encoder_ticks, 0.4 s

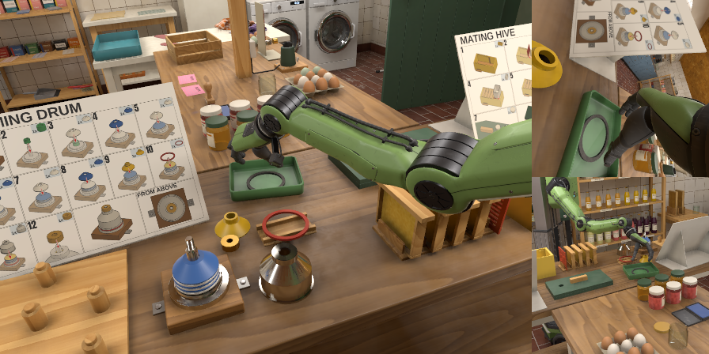R joints 45 25 56 -58 -24, 687 -484 936, 2 -56 -83, 100 3 0, 77, tips 15 1 126, 21 91 125, 4 96 125, -12 96 122. Torso joints 725. Base. Camera 333 196 1362, 38 -76 -52, -91 -41 -7
2558,2334,2684,1393,1772,77,15,1,126,21,91,125,4,96,125,-12,96,122,725,0,0,2048

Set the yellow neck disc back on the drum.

2586,2301,2760,1231,1919,52,15,15,125,21,79,125,4,78,125,-12,78,122,725,0,0,2048
